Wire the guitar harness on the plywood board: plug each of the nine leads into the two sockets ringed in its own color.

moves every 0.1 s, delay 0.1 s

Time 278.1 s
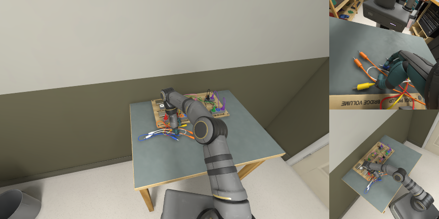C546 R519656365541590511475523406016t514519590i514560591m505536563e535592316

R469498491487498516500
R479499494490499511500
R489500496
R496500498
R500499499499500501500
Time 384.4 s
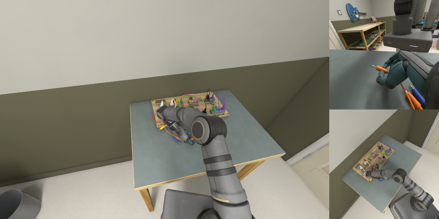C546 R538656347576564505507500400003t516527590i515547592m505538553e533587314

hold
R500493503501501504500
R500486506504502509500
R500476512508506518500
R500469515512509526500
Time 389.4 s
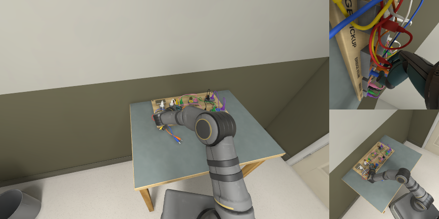C546 R528648391585549518481497598002t515528590i516547592m505538553e534576308

R501501500
Rt500508497i501492496
Rt500505498i501494497
hold
Rt500506498i501493497
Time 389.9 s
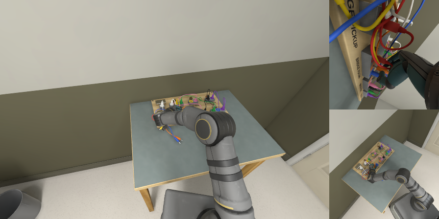C546 R528649391585549518481497598002t515528590i515547592m505538553e534576308

R501501500t501510496i502490495
R501502500501501501500t501511495i502489493
R501504499
R501507499t502514493i503486491
R501510498t502516492i502485490
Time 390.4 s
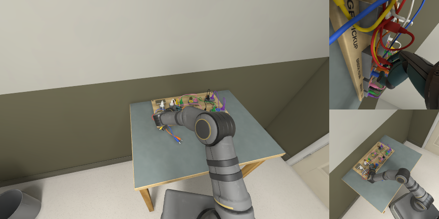C546 R528649391585550518482496598001t514528590i517547592m505538553e534576308

R501511498t502518490i502483488
R501511498t503519489i504481487
R501512499t504521487i505480485
Rt505521487i505479484
R502508499
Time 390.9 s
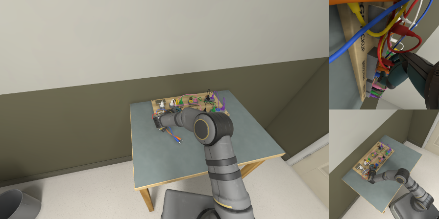C546 R528652391585550518482495598000t513529589i516547591m505538553e533578309

R502504499
R502502499
R502501499
hold
hold
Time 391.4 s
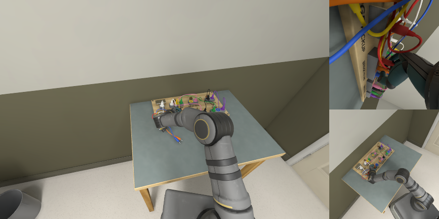C546 R528652390585550518482496598000t513529590i516547591m505538552e533578309

R502501499
R501500499t503515492i503486490m500499502
R496496498t501502499i500500497m500498506
R490491497500499501500t500492502i498511500m500499506
R483483495501494507500t500489502i499513500m500499507
R480476493503489515500t499488501i498513500m500500503
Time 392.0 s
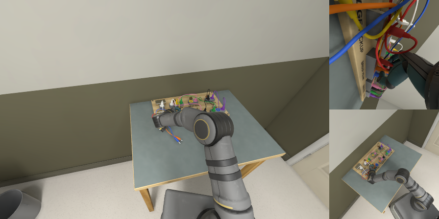C546 R527651390585550517482496598003t514528590i515550591m505536557e533577308

R483473493504483523500t499495499i499505500m500500505
R486473493502479529500t500499499m500501503
R489476493499477532500m500500502e533465463
R490479493495477531500i500499500
R491484493491478528500
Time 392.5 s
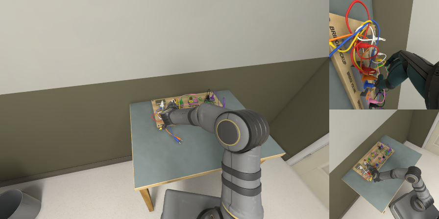C546 R518641388556573538462483591017t514519591i514560591m505537563e542562296

R491488494489481524500
R493493495488485519500
R494496498490488515500e488494492
R494496500492491511500e471495493
R495496500494493509500e469496494
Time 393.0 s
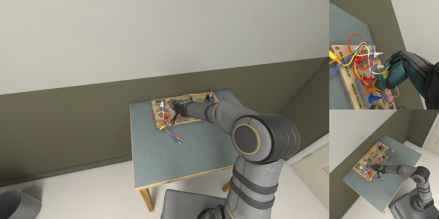C546 R513637385515593535444479580016t514519591i514560591m505536563e546557287

R495496499492494508500e478499498
R495498498489493509500
R492502497483490511500
R487507495477488513500
R485512494473488512500
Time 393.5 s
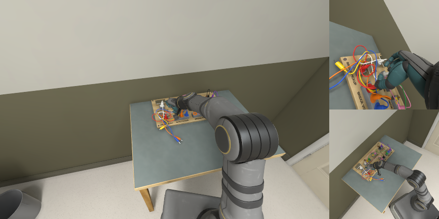C546 R508636384497598519437483576016t514519591i514560591m505536563e537557288

R484515492473490509500
R486516492478493506500
R488513493486496504500
R492509495
R496505497
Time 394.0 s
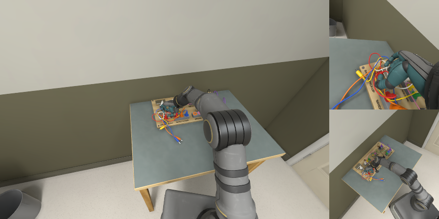C546 R502643380485598486430500571016t514519591i514560591m505536563e535565298

hold
hold
hold
R497500494501502501500t500502500i500498500
R492501488502504503500t500502499
R488504482506508507500t501510497i502491497m500500498
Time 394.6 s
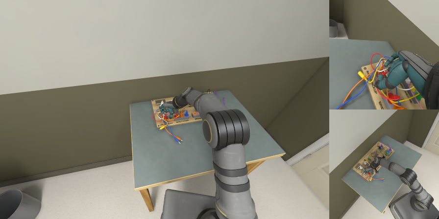C546 R501644379485598486430500571016t514519591i514559591m505536563e535565298

R489509480508512510500t500503500i500498500m500501500
R492514482509514510500t500507498i501493497m500500499
R496516485508513509500t499497502i499502502m500500501
R499517489506510507500t500501499i501496499m500500499
R501516492504507505500t500497501i499503502m500500501
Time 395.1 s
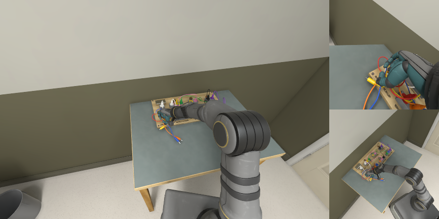C546 R495648372471596500443483581006t514526589i515553590m505536562e539560293

R502514495503505503500
R502511497t500498501m500500501
R501506499501501501500
hold
hold
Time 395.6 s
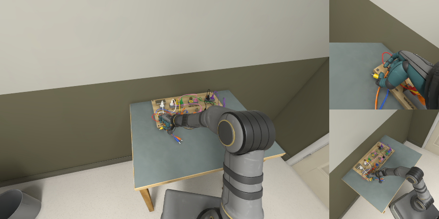C546 R495654370467594507450477584010t514523590i514555592m505536563e541561293

R501500500
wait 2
R501503501
R501508502
R502514503
R503517504
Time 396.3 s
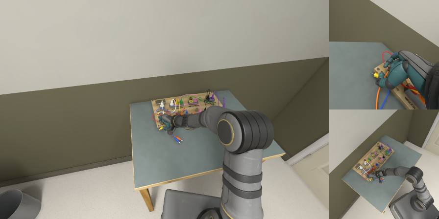C546 R496655370467594507450477584010t514523590i514555592m505536563e541561295

R503517504
R503514503
R502510502
R502507501
hold
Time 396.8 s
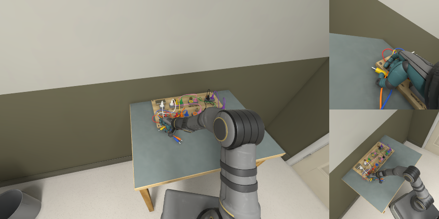C546 R496662372467594507450476584010t514523590i514555592m505536563e541565299

hold
hold
hold
Rt500505500i500496500
hold
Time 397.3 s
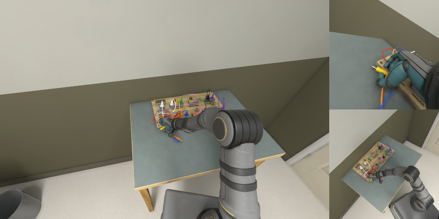C546 R496662372466594507450476583010t514523590i514555591m505536563e541566300

hold
Ri500496501
Rt500497500i500496501
Ri500496501
Ri500495500
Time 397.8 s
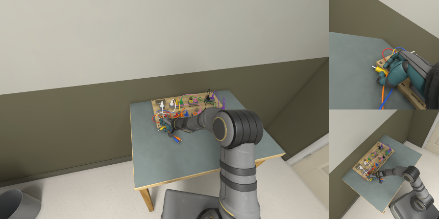C546 R496662372466594507450476583005t514527591i515552592m505536563e541566299

Ri501495500
hold
Ri500495500
R501502500i500496501
Ri500496501
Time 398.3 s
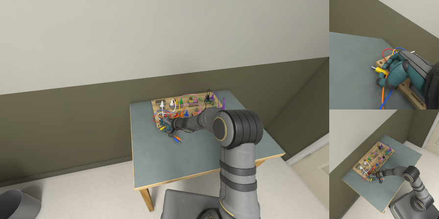C546 R496662372466594507450476583005t514524590i516547591m505536563e541566299

Ri500496500
Rt500503499i500499499
Rt501507497i501495497m500500498
Rt501512495i502492495m500500497
R500501500t501512494i502490494
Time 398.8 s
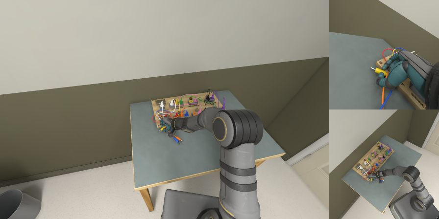C546 R496662372466594507450476583004t514524591i516545591m505536562e541566299

R500498499t501512494i502489494m500500497
R500494498m500500497
R499488497t501512494
R499483497t500509496i501491496m500500497
R498479496t500507497i501494497
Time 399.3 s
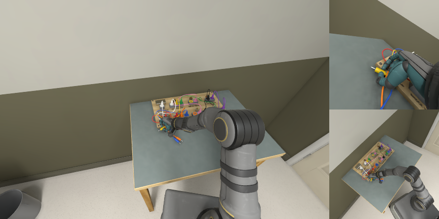C546 R496660371467594507450476584003t515525591i516545592m505537558e541564298

R498481496m500500497
R499487497i500494496
Rm500500498
hold
hold
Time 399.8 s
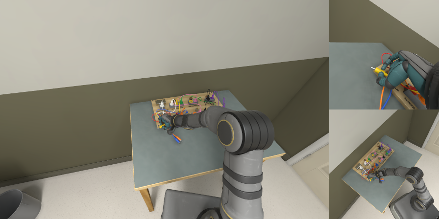C546 R495654370467594507450476584003t515525591i516545593m505537554e541561294

Rm500501499
hold
R501499500
R501495500
R500489499499500500500
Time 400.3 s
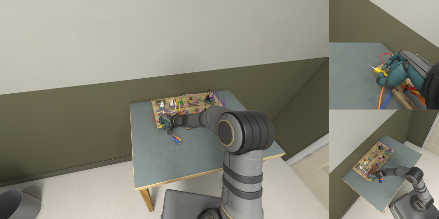C546 R495654370467594507450476584003t515525591i516545593m505538553e541561294

R499478498
R498468498498500501500
R497462496497499501500
R494462494495499501500
R489468489493498500500
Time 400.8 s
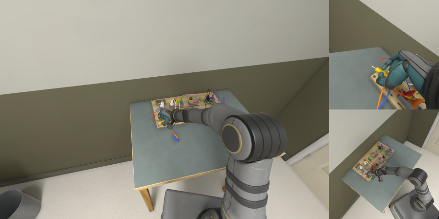C546 R494642369466594504450478584003t515525591i516545593m505538553e541557288

R486483485490498500500
R485513484487498499500
R488540488486498498500
R492554493488499498500t500505498i501496498
R495552496491499498500t500505498i501496498
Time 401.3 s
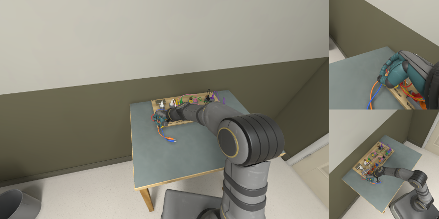C546 R488644363467594487447493585000t515531589i517540590m505538553e538556286

R498542497t501506498i501495498
R500530498497500499500t501508497i501494497
R501516499t501509496i501493496
Rt501510496i502493495
Rt501508497i501495497m500501498
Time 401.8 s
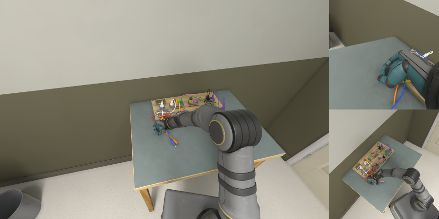C546 R487659361469593480447500585000t515532590i517540590m505538553e538563296

Rt500503499i500499499
Rt500501500i500501500m500500499
Rt500498500i500504500m500500502
Rt500492501i499511501m500499506
Rt499488501i498517501m500499509
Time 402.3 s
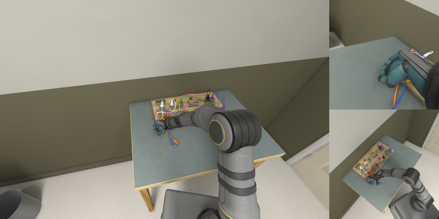C546 R487659361469593480447500585000t515532590i516542591m505538552e538563296

Rt499488501i498516500m500499506
Ri498510500m500500505
Rt500497500i499503500m500500503
hold
hold
R501500501m500500501
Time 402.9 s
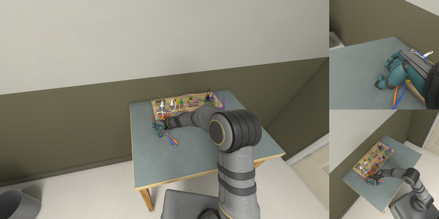C546 R487659361469593481447500585017t514519591i514560592m505537561e538563296

R502500501
R507492504
R513481508
R519476512
R522479514
R520486512
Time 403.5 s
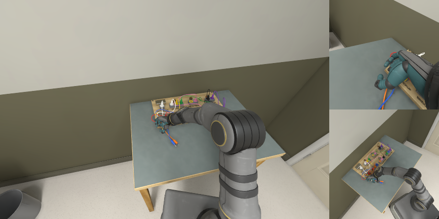C546 R492654364469593481447500585016t514519591i514559592m505537562e538562295

R515491509
R509495505
hold
hold
hold
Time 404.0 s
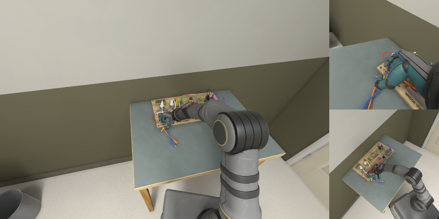C546 R497651367469593480447500585016t514519591i514559592m505537562e539561294

R507497503
R513495505
R518493507
R519493508
R520493508
R519494508
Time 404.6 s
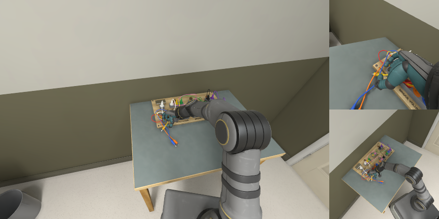C546 R502649369469593481447500585016t514519591i514559592m505537562e541561294

R513495505
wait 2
R501500500
hold
Rt500503500i500497500
R499503501502498499500t500502499i500498499
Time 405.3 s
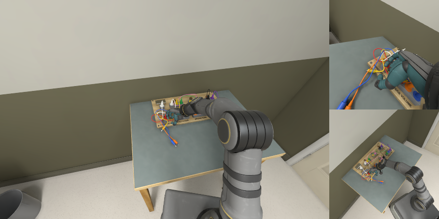C546 R507647371469593481447500585016t514519591i514559592m505537562e542561295

R498506502505496498500t500506498i501495498m500500498
R497509503511492497500t500501500i500499500m500499500
R496511503516489495500t500503499i500496499m500500499
R496511502519487494500t500499501i500500501m500500501
R496510502520486494500t500501500i500498500
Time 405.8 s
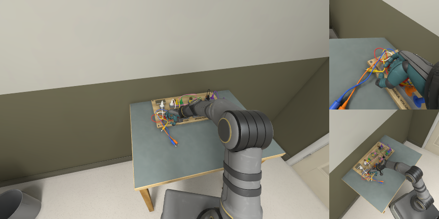C546 R506650373474596489440493580010t514523590i514555591m505536562e543562295

R497509501519487494500t501500501i500501501
R497509501517488495500
R497509501514490496500t500499500
R496510501511492497500i500501500
R495512501507495498500
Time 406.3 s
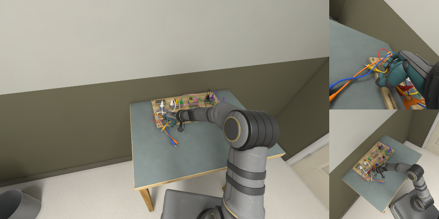C546 R504655374482598511425479563010t515523591i515555592m505537562e547563297

R494514501e500508508
R495514501
R496510501501500500500
R498506500
hold
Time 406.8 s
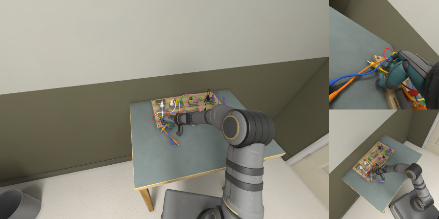C546 R502660375483597516422477558011t514523590i515556592m505537562e548566300

hold
hold
Rt500503500i500497500
R499502500t500505500i500495500
hold
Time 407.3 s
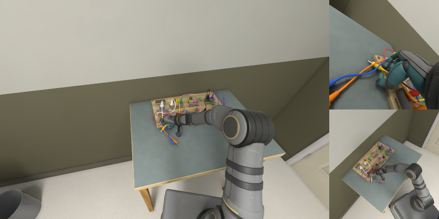C546 R501660375483597517422476558011t514523590i515555592m506537562e548567300

Ri500495500
Ri500495500
Rt500501500i500495500
Rt500502500i500495500
Rt501503500i501495500
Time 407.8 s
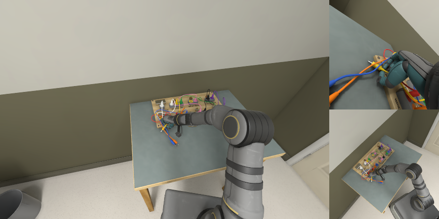C546 R501661375483597517422476558002t514528590i515548592m506537562e548567300

R503500500t500504500i501495499
R507498500t500504500i500499500
R512497500t501504498i501496497
R516496500t501508496i501491495m500500497
R519497499t502511493i503488492
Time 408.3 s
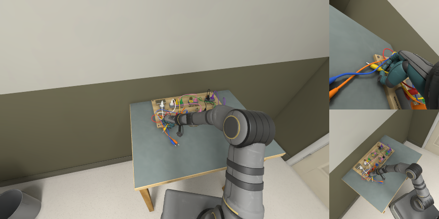C546 R503660375483597517422476558000t514530591i516545593m505537562e549566300

R520497500
R520498500m500500497
R518497500
R512498500i502490494m500500497
Rm500500497
